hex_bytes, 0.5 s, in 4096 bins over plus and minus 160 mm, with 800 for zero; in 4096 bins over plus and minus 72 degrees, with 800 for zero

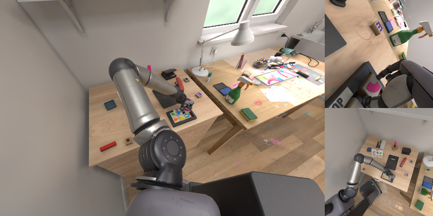R 163 578 443, 8 98 -19, 92 0 38, 27, tips 12 12 104, 12 64 105, 5 38 52, -9 36 47. Base. Head -83 52. Camera 1409, 0 79 62, 100 0 0

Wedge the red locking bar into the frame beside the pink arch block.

7F17DE7A39868067B09D48007F880180082E8008007FD8618077ED855800800800800800
